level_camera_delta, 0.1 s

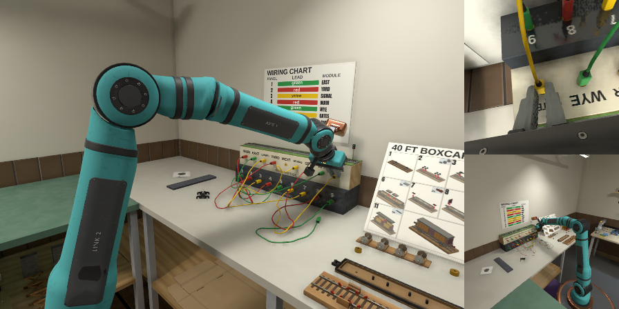R 368 275 931, 51 70 50, -70 0 72, 11. Camera 417, 0 21 98, 100 0 0

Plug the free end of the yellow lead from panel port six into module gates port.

R500500500500500500514
